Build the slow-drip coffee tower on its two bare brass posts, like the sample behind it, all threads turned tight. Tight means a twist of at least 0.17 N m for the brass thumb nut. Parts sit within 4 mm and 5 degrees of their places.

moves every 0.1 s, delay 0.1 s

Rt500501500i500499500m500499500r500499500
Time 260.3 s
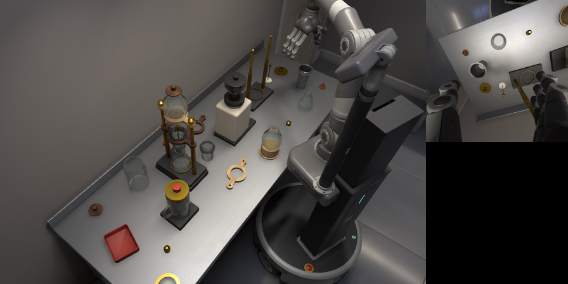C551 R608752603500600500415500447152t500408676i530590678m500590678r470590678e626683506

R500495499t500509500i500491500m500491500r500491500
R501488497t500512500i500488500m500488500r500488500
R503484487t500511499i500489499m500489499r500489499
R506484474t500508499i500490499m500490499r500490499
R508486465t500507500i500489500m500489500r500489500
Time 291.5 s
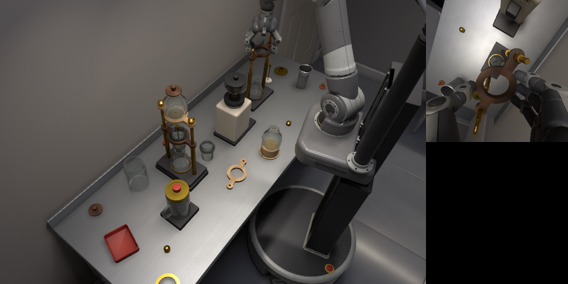C551 R556754596499600500402499519084t500445676i530543678m500551678r470543677e587638515

R500539499
R500531500
R500522500
R500513499
R500507499
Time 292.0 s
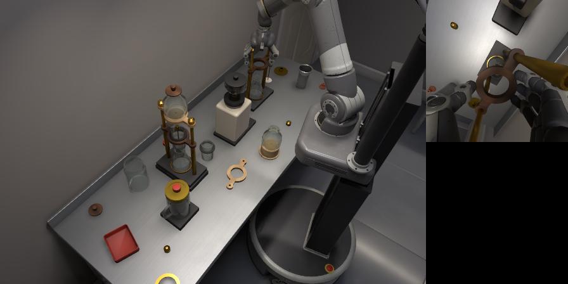C551 R556770596499600500402499519084t500445676i530543678m500551678r470543677e583642521

R500503500
hold
hold
R500500500
hold
hold
hold
R500500500t500513499i500496500m500487499r500499501
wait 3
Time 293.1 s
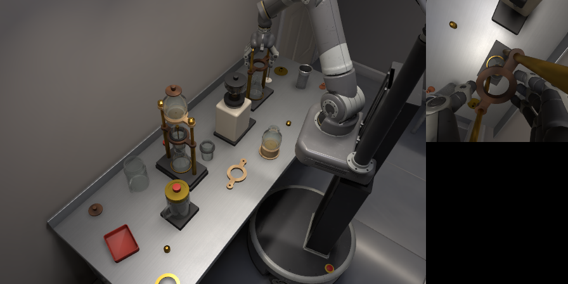C551 R556770596499600500402499519083t500445675i530543678m500551678r470543678e583642521

R500501500t500509500i500497500m500491499
R500502500t500503500i500499500m500497500r500499500
Rt500499500i500501500m500501500r500501500
R500502500t500498500i500502500m500502500r500503500
Rt500497500i500504500m500503500r500504500
Rt500496500i500506500m500504500r500506500
Rt500489500i500516500m500510500r500516500
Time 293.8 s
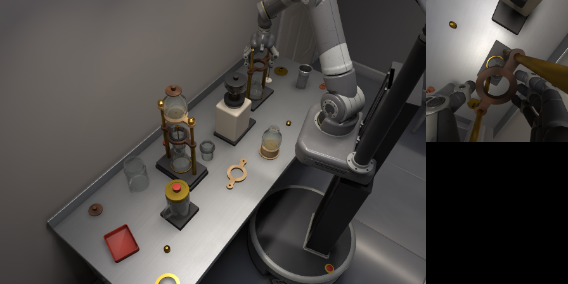C551 R556771596499600500402499519089t500442676i530546678m500554678r470546678e583642521

Rt500492500i500515500m500507500
Rt500497500m500504500
R500497500t500509500i500495500m500491500r500496500
R500488500i500490500m500488500r500489500
R499476499i500489500m500489500
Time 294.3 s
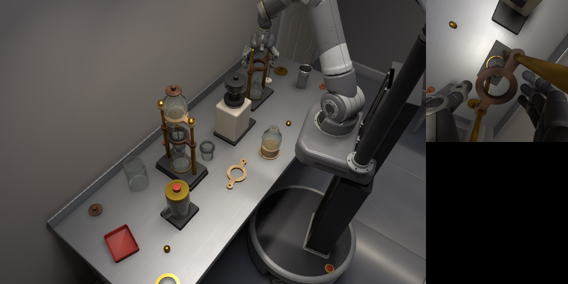C551 R556770596499600500402499519095t500439676i530557678m500557678r470557678e584642520

R499462498t500503500i500495500m500495500r500496500
R496453493t500497500i500499500m500500499
R488450483t500501500i500498500m500498500r500498500
R480454473500501500500t500503500i500499500m500499500r500499500
R475460465t500505500
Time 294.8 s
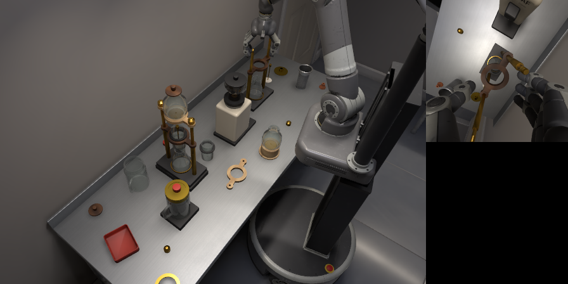C551 R552746590499600501402499519084t500442676i530550678m500550678r470550678e589633507

R473466460498501500500t500505500
R472471457498502500500t500503500i500498500m500498500r500498500
R471474455498502500500i500499500m500500501r500499500
R471476453498502500500t500503500i500498500m500499500r500498500
R471478451498502500500t500502500i500501500m500501500r500501500
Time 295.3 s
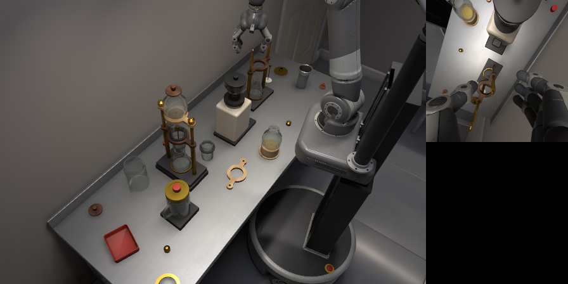C551 R537729567498600500403498522078t500447676i530548678m500549678r470549678e595627492

R473481451499502501500
R474484450499502501500i500501500r500501500
R475488447498502500500
R475494447498502500500
R475503448498502501500
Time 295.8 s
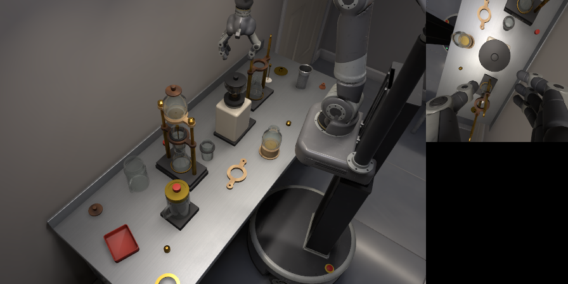C551 R522720538497600498404498526077t500449676i530549678m500549678r470549678e600625482

R475513449499502501500
R474522452499502501500
R474529455498502501500
R475535460498502501500
R477540464499502501500
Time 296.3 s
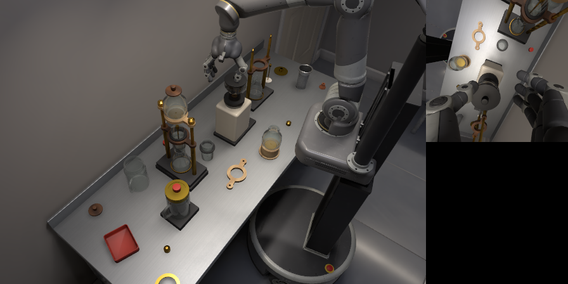C551 R507731511496600496405498530077t500449676i530549678m500549678r470549678e594626480

R479545469499502502500
R481550473499502502500
R484553478
R487555483499501501500
R490557487499501502500
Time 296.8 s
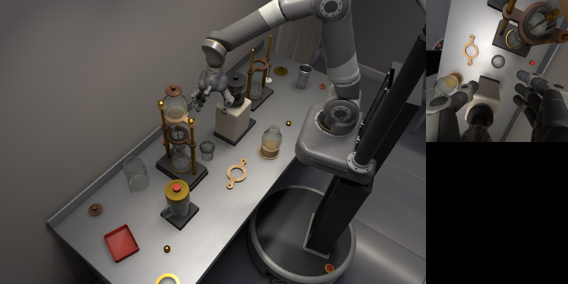C551 R497758495496600495406497533077t500449676i530549678m500549678r470549678e576632483

R492557491
R495555494
R497549497
R498536500
R500523501
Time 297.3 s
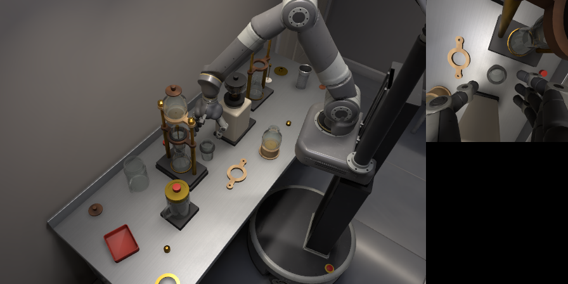C551 R493787491495600495406497534077t500449676i530549678m500549678r470549678e558642486

R501513501
R500507501
hold
R500500501
hold
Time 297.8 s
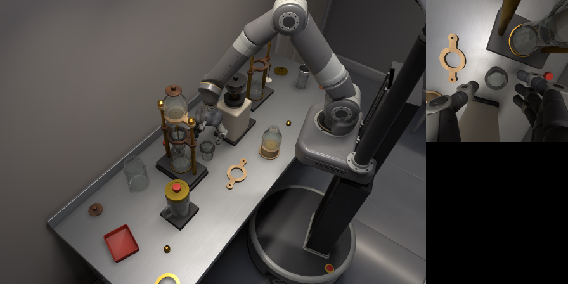C551 R493792491494600495406496534077t500449676i530549678m500549678r470549678e556644487

hold
hold
R501509502500501499500t500507500i500493500m500493500r500493500
R501518504t500512500i500488500m500488500r500488500
R501524504t500512500i500488500m500488500r500488500
R501525503t500512500i500488500m500488500r500488500
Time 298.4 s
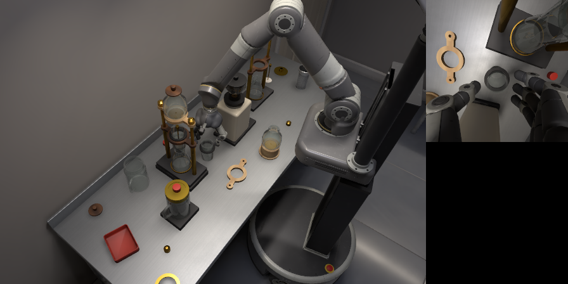C551 R493799492495600495406497535059t500457676i530539678m500540678r470540679e552648489

R501519501t500512500i500490500m500489500r500494500
R500512500t500502499i500499499m500499499r500499499
R500506500t500504499i500501500m500498499r500499499
Rt500508498i500500499m500495498r500497499
Rm500494499
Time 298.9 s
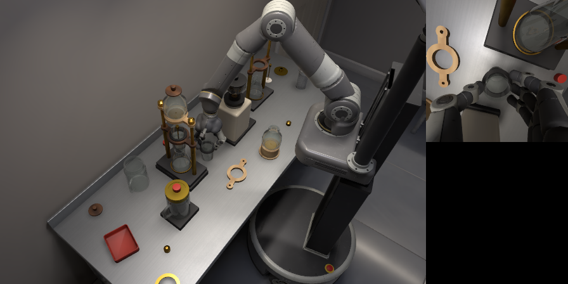C551 R493805492495600495406497535051t500463675i530534678m500537678r470534678e548652490

Rt500509498i500495499m500491499r500495499
Rt500509498m500489498
R500501500m500489499r500497500
Ri500498500r500498500
Rm500488498
R500499500i500498500m500488498
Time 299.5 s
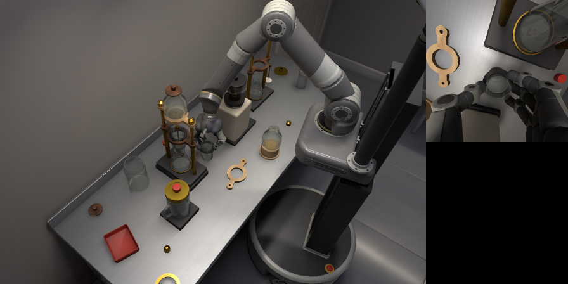C551 R493805492494600495406496535050t500465675i530529677m500538678r470528677e548652490

R500491500
R500480500
R500463502
R499449505
R498442509
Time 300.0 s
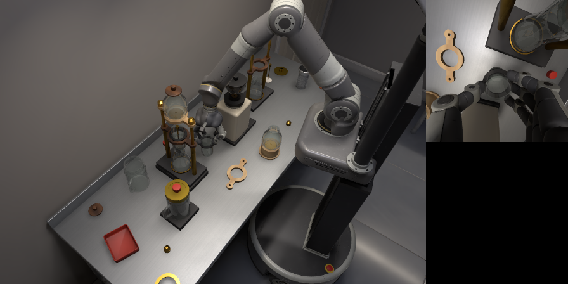C551 R493790493494600495406496535050t500465675i530527677m500538678r470528677e558643488

R497440513500501500500
R495441519500503499500
R494443526500504499500
R493447532499505500500
R493451537499505500500
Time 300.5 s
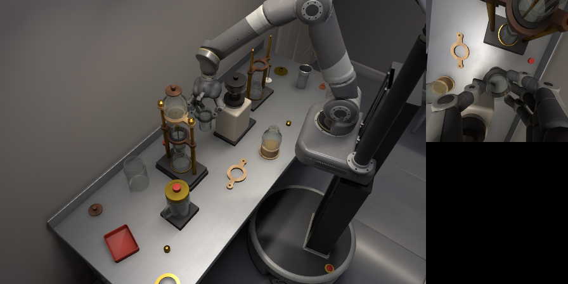C551 R491758505494600495409496541050t500465675i530527677m500538678r470528677e574633487

R493455542500506499500
R494459546500506499500
R496464550500506500500
R499468553500507500500
R503471555500507500500
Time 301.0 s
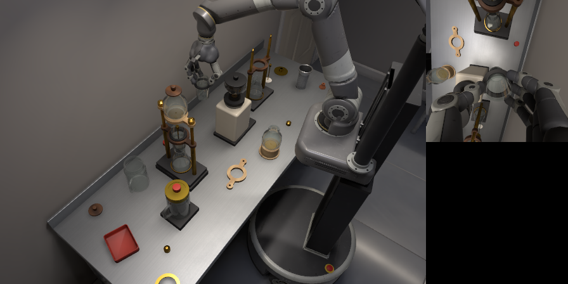C551 R488736532493600495414497551050t500465675i530527677m500538678r470528677e576634492

R506475555501506500500
R512478555501506500500
R518480555500506500500
R525484554500506500500
R531488551501506500500
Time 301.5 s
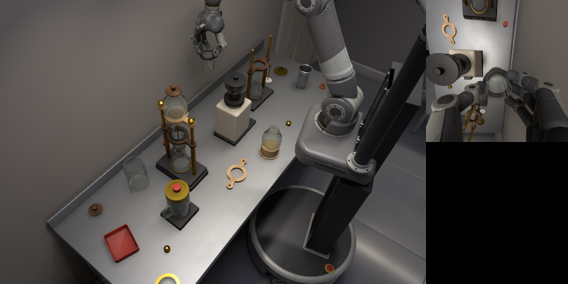C551 R497724563493600496421497561050t500465675i530527677m500538678r470528677e575637502

R538491547501506500500
R544493542500505500500
R549496537500504500500
R553500531501503500500
R555504526
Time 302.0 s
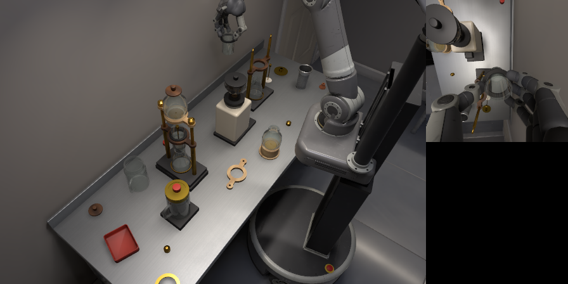C551 R522721585492600497427496568050t500465675i530527677m500538678r470528677e583635507

R556507522
R556515518
R553523515
R544532510
R532539506
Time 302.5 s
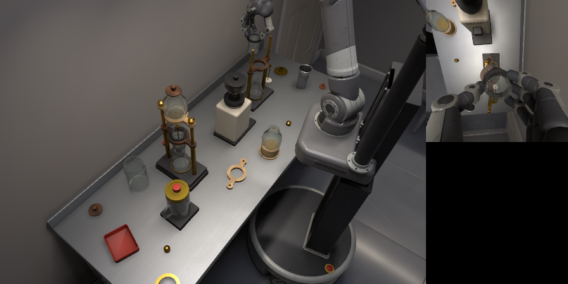C551 R551732595492600498427496568050t500465675i530527677m500538678r470528677e592633509

R519535503
R508525502
R502515500
R500508499
hold
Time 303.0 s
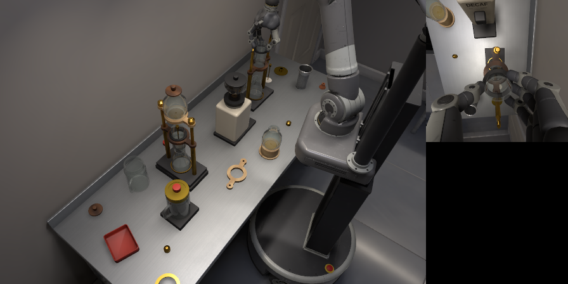C551 R557745596493600498427496568050t500465675i530527677m500538678r470528677e592635513

hold
hold
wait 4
R501502499500500501500
R501505499
R501510500
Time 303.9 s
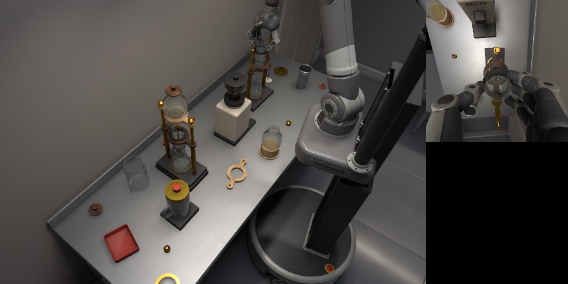C551 R557746595492600498427496568050t500465675i530527677m500538678r470528677e592635513

R500517500
R500528500
R500536500
R500532500
R500523499500501501500
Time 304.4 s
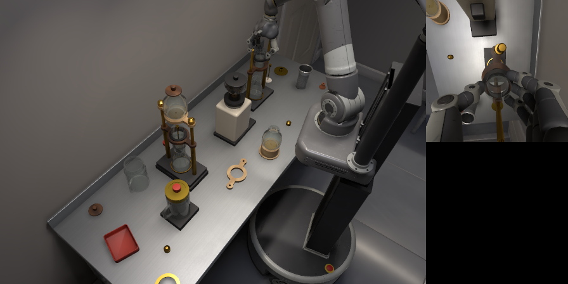C551 R557760595492600497427496568050t500465675i530527677m500538678r470528677e589639519

R500514499m500487498r500499500
R500508500
R500503500
hold
hold
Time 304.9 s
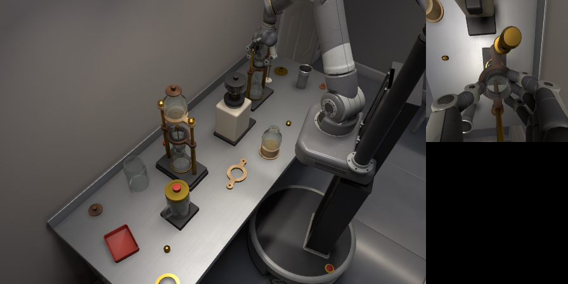C551 R557766595491600498427495568050t500465675i530527677m500538678r470527677e588640520

hold
R500500500
hold
R500500500
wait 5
R500501500t500506499m500490498
R500502499500499500500t500502500m500497500
Rt500499500i500501500m500501500r500501500
Rt500497500i500503500m500502500r500503500
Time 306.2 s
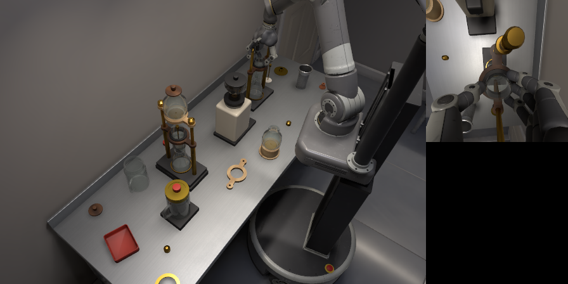C551 R557766595491600498427495568052t500464675i530527677m500539679r470527677e588640520

Rt500496500i500504500m500503500r500504500
Rt500495500i500506500m500504500r500507500
Rt500491501i500513501m500509500r500517501
Ri500513501m500507499r500519501
Rm500502500r500511501
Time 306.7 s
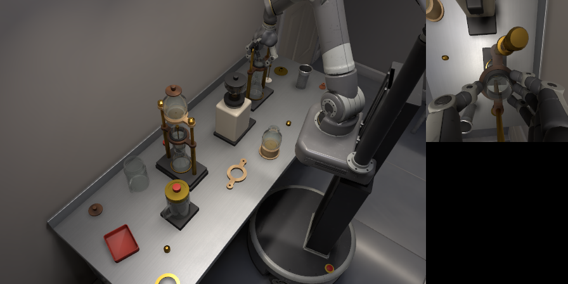C551 R557766595491600498427495568068t500456676i530539678m500547678r470542678e588640520

R500495500t500510500i500489501m500488500r500489501
R500487500t500512500i500488500m500488500r500488500
R501479502t500512500i500488500m500488500r500488500
R503474504t500506500i500494500m500488500r500494500
R508478512500496500500t500499500i500496500m500500499r500495500
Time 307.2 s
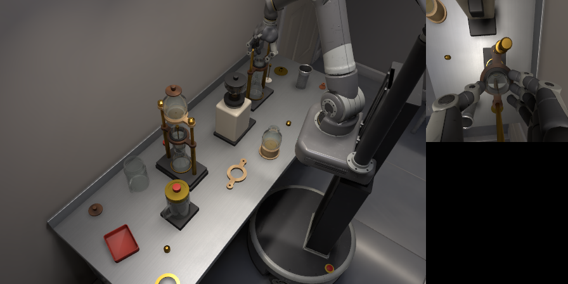C551 R557758596491600498427495568045t500466676i530530678m500534679r470533678e590638517

R516489523501491499500t500501500i500499500m500499500r500499500
R521501534502486499500t500506498i500498499m500498499r500498499
R523509542502480500500t500504500i500499500m500496500r500497500
R524515544502477501500t500504500m500495500
R523520544503476501500t500502500i500499500m500499500r500499500
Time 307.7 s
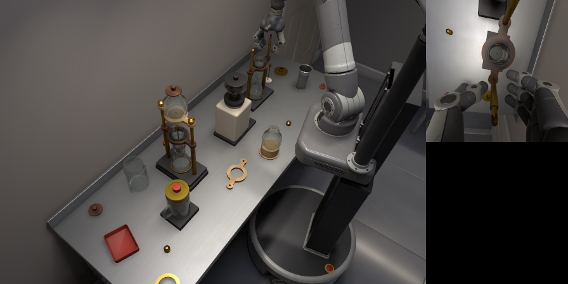C551 R568758615492600498409493542038t500469676i530528678m500530678r470529678e594645530

R520526539504476501500t500507498i500497499m500497499r500497499
R516535532504476501500t500501500i500501500m500498500r500499500
R512541523503479501500t500499500i500501500
R508544515503483501500t500497501
R504538508502488501500
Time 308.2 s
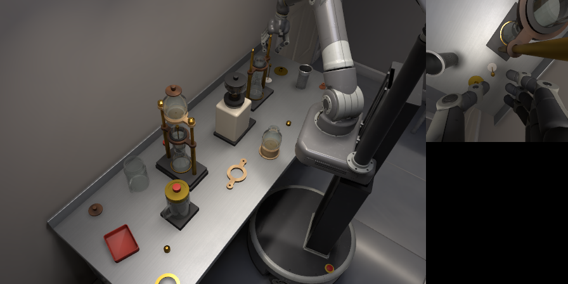C551 R577778631491600499400491501033t500471675i530527678m500528678r470527678e599661547

R501527502
R500517500
R500510499501500500500
R500505499
hold
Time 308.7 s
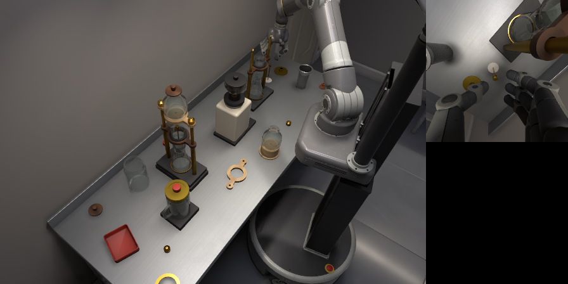C551 R577788632490600499401490496034t500470676i530527678m500528678r470527678e600665551

hold
hold
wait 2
R500508500t500508500i500492500m500492500r500492500
R500517499t500512500i500489500m500488500r500488500
R500523499t500512500i500488500m500488500r500488500
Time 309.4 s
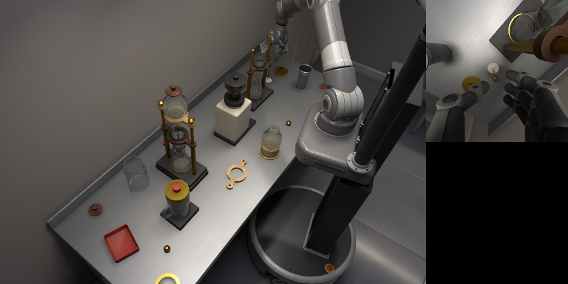C551 R577791632490600499401490496023t500475676i530522678m500522678r470522678e599667552

R500524500501500500500t500502500i500499500m500499500r500499500
R500519499t500505498i500498499m500498499r500497499
R500511499t500501500i500499500m500499500r500499500
R500505500t500504499i500497500m500496500r500496500
Rt500504499i500497500m500497500r500497500
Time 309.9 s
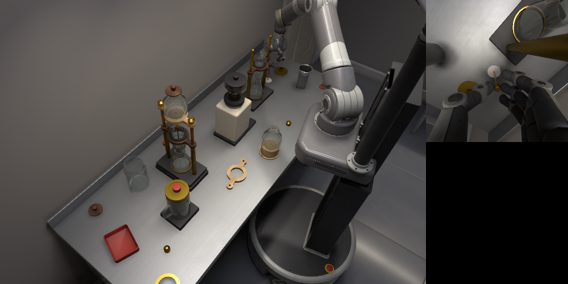C551 R577800632490600500401490496012t500482675i530517678m500517678r470516678e599671554

Rm500497499r500498499
Rt500504499m500497499r500498499
hold
Rm500496499
Ri500499500
hold
R500499500
R500491500
R500480499
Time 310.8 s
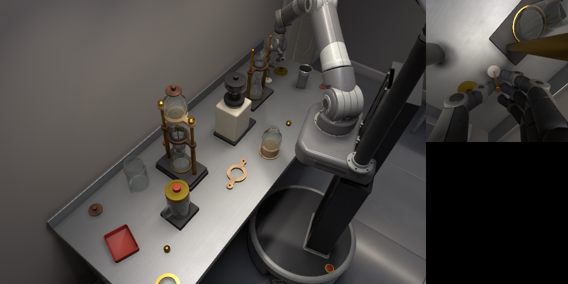C551 R577798632490600500401490496010t500483675i530514678m500517679r470513677e599670554

R499465499500501500500
R498453499500502500500
R495445500500503500500
R491442499499505500500
R485442497499506500500
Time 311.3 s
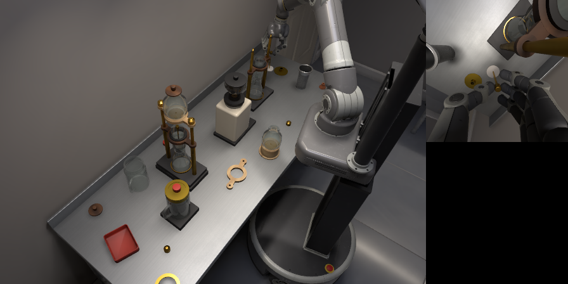C551 R575772631490599501401490501010t500483675i530514678m500517679r470513677e599658545

R479445496500506500500
R471449493500506500500
R466452488499506500500
R468454481499506500500
R474455474500506500500
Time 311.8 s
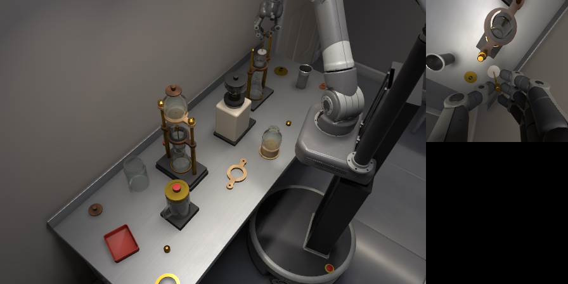C551 R559744625490599502401490513010t500483675i530514678m500517679r470513677e594647533

R484460462500506500500
R492468454499505500500
R498479450499504500500
R501490453
R502501466499501500500
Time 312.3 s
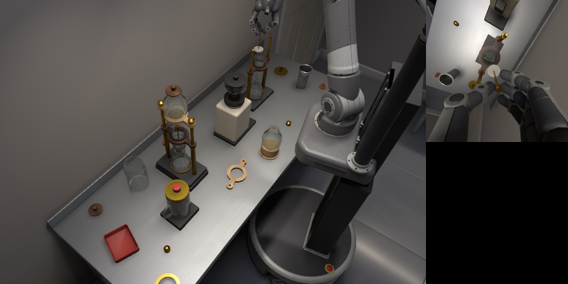C551 R555729601490599504403489521010t500483675i530514678m500517679r470513677e597633511

R502508480
R501510491
R500507497m500495498
R500503500
hold
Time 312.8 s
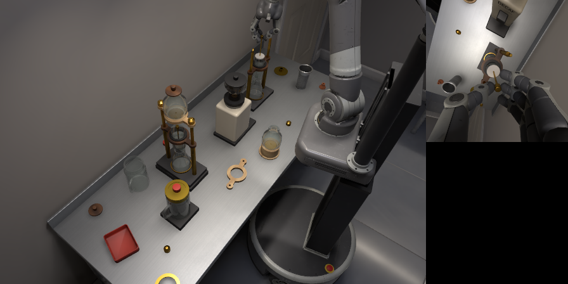C551 R555733595490599503403489522010t500483675i530514678m500517678r470513677e598631507

hold
hold
hold
hold
hold
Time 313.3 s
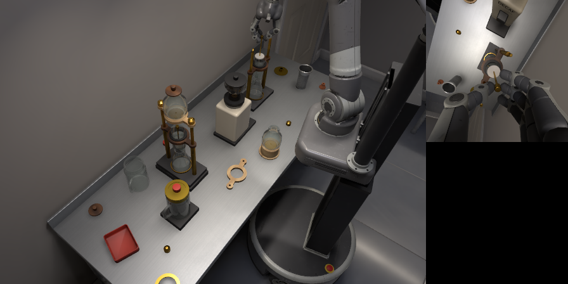C551 R555733596490599503403489522010t500483675i530514678m500517678r470513677e598631507

R502502499
R504505499500500501500
R504509500
R501515500
R499526500
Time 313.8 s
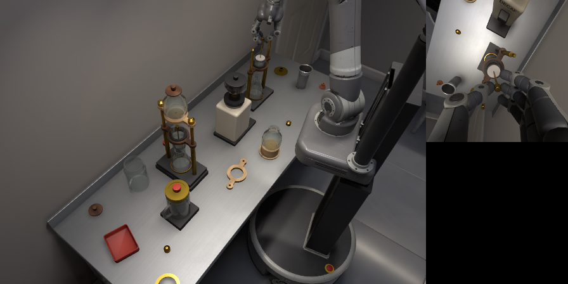C551 R557737595489599503403489522010t500483675i530514678m500517678r470513677e598632508

R499535500
R500539500
R501537500501500500500
R500529499
R500520499
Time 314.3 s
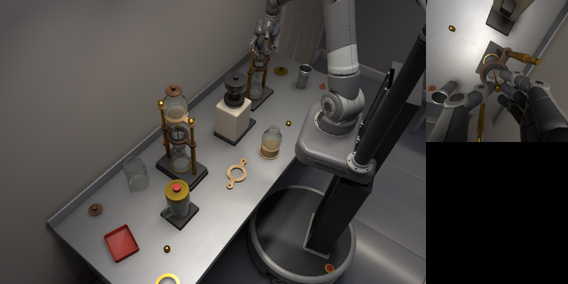C551 R556756595489599503403489522010t500483675i530514678m500517678r470513677e595636515

R500512500
R500507500
hold
R500501499
hold
hold
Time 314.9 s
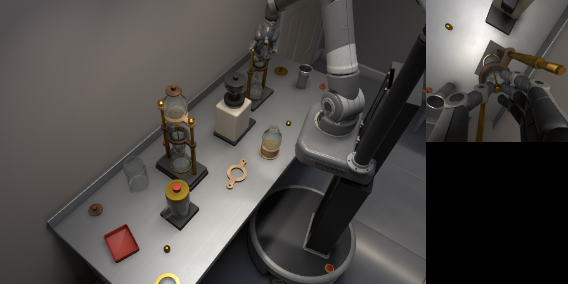C551 R556760595489599503403488522011t500483675i530514678m500517678r470513677e594636517

Rt500501500m500497499
Rt500499500m500499500
Rt500498500i500502500m500501500r500502500
R500499500t500497500i500503500m500503500r500503500
R500491500t500496500i500505500m500504500r500505500
R499480500t500491500i500509500m500508499r500509500
R495464498t500484501i500517501m500515500r500517501
R488453496t500477500i500523500m500519500r500519501
R475452491t500473500i500525500m500522500r500522501
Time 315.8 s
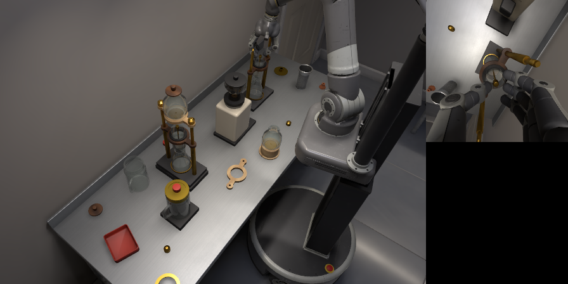C551 R555748595489599504403488522033t500472676i530527678m500528678r470526678e596633511

R462458486t500471500i500528500m500525501r500525501
R452466482499499499500t500472500i500528500m500528500r500528501
R448474479r500524500
R446481476500499499500r500515499
R446485473500498500500
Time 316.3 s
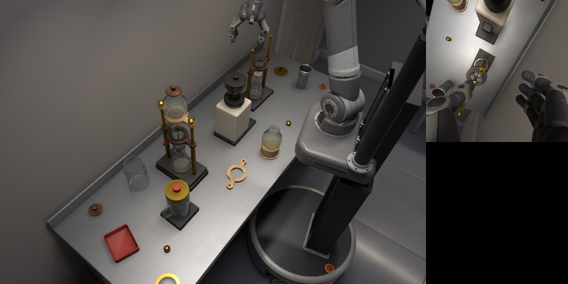C551 R531728586490599503403490521104t500436676i530564678m500563679r470562679e590632505

R446488470499497500500t500497500i500501500
R448490468499497499500
R450492465500498499500
R454494461500498500500
R458496455500497500500
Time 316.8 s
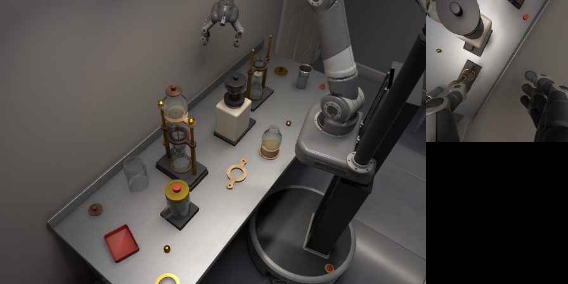C551 R502722567492600502402492517110t500432676i530566678m500565678r470566678e580634502

R463500451500497499500
R470504447500497499500
R479508444
R490513442500498500500
R499518442499497500500
